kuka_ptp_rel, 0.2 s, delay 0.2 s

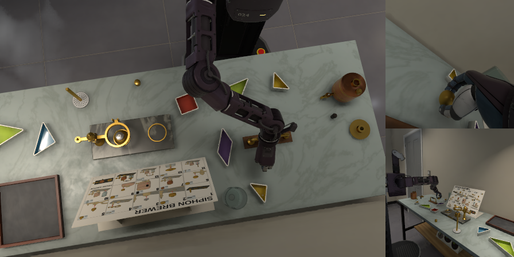R joints 94 6 -116 82 56 -61 95, 574 63 62, 0 1 -100, 100 -2 0, 27, tips 13 20 104, 20 59 105, 5 60 105, -8 34 48, -18 34 43. Torso joints 628. Base. Camera 684 -191 1266, -18 0 -98, -1 100 0

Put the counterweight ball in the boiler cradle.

PTP_REL {A1 2.13, A2 1.68, A3 1.19, A4 2.22, A5 1.55, A6 -1.20, A7 -1.16}
GRIP(12.4)
SET_ring({ring_x 0.2, ring_y 0.8, ring_z -0.9})
SET_little({little_x -0.3, little_y 0.9, little_z 0.2})
